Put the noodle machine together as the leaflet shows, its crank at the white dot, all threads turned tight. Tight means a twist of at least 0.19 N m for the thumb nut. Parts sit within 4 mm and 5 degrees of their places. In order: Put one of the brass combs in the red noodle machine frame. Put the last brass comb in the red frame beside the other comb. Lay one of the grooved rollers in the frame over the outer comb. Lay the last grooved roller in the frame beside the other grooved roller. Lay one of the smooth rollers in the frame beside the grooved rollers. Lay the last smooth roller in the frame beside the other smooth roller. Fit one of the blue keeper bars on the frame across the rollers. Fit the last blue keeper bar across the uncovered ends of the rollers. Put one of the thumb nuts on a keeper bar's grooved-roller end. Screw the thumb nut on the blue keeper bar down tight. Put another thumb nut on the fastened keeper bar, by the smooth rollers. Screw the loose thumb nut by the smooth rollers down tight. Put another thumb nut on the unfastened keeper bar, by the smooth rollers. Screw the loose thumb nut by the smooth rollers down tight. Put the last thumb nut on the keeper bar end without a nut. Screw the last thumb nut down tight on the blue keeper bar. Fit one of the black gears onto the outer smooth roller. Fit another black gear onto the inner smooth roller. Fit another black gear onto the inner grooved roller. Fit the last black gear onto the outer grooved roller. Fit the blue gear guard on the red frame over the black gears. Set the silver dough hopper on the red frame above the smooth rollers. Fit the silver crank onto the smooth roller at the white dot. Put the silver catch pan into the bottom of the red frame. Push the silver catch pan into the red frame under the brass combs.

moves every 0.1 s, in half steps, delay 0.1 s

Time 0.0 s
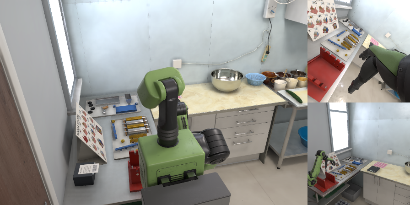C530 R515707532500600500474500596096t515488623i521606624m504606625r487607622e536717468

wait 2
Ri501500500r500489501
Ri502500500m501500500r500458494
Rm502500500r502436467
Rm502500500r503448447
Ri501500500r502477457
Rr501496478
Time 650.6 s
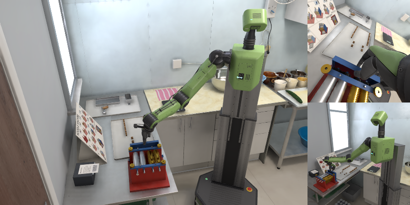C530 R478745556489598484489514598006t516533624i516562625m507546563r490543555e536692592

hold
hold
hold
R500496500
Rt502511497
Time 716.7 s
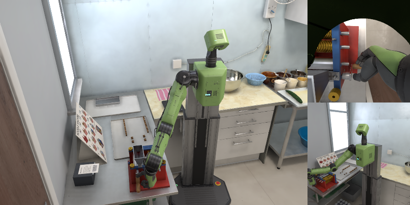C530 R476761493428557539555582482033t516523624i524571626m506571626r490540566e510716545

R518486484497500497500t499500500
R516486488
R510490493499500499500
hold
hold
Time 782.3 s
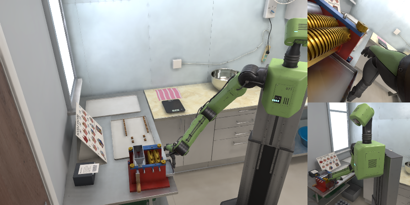C530 R515775552492599512468486594096t515473614i521620615m504621616r488621612e576704571

hold
hold
hold
hold
R493502498497502506500
R489504497493502510500
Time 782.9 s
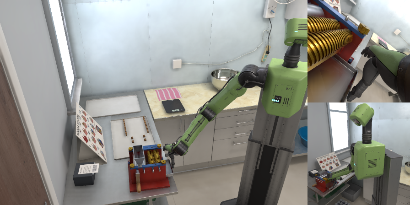C530 R515775551490599511469487594096t515473614i521620615m504621616r488621612e576704571

R486504497491502511500
R485502495491502511500
R483502497493502510500
R486502497493502510500
R492502497
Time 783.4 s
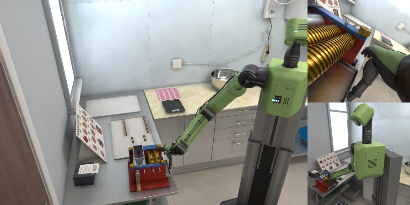C530 R510776550481598503471491595096t515473614i521620615m504621616r488621612e575703572

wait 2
Rt501500500
R503500500
R515498502
R534492504
R548480507503500503500
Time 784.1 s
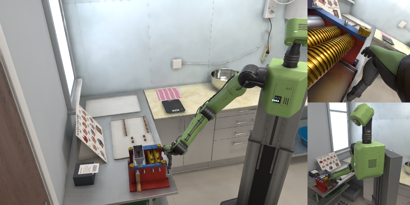C530 R512776550480598503472492596096t515473614i521620615m504621616r488621612e577703575

R558466509
R563458509503498503500
R565454508503498503500
R556460508503500503500
R542472504
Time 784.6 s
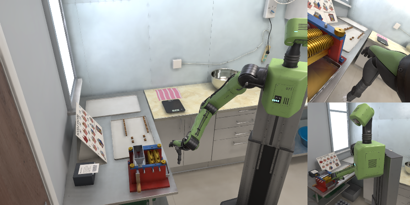C530 R528766553476597505471488595096t515473614i521620615m504621616r488621612e582700588

R524486502
hold
hold
hold
hold
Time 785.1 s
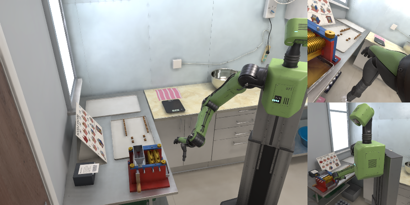C530 R532763553476597506471487595096t515473614i521620615m504621616r488621612e583700589

hold
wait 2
R501484483496496501500
R500466462491494505500
R501446442484490509500
R500432426478486512500
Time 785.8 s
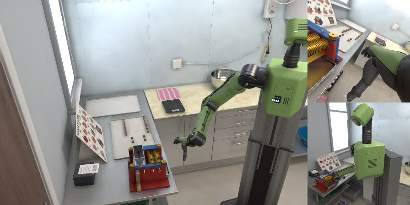C530 R532758548474596500469491595096t515473614i521620615m504621616r488621612e582699589

R501422422477486513500
R504418419474486513500
R506414421473484515500
R507412422473482515500
R510412425470482515500
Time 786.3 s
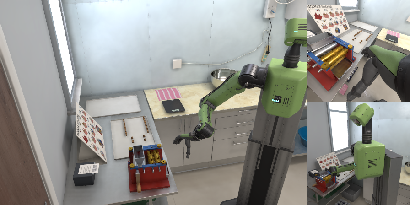C530 R532736526463589474455508589096t515473614i521620615m504621616r488621612e576698586

R514412430470484515500
R514412435470484515500
R515416442471486513500
R511434457477488511500
R509454472486492508500
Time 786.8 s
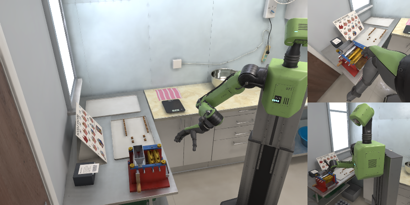C530 R536712507458573446441524577096t515473614i521620615m504621616r488621612e572697581

R506476486493496504500
R502492496496498501500
hold
hold
hold
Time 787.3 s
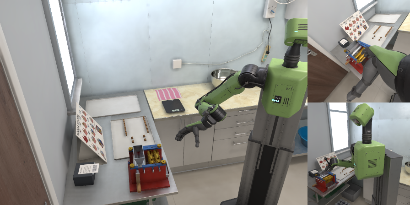C530 R536707505458569441438526574096t515473614i521620615m504621616r488621612e571696581

hold
hold
hold
R500500500
hold
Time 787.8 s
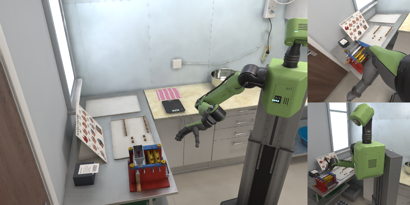C530 R536707505458569441438526574096t515473614i521620615m504621616r488621612e571696581

hold
hold
hold
hold
hold
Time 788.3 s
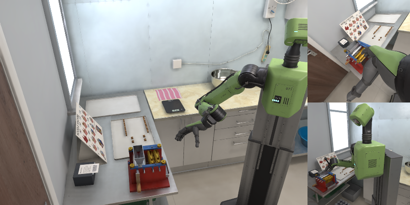C530 R536707505458569441438526574096t515473614i521620615m504621616r488621612e571696581

done
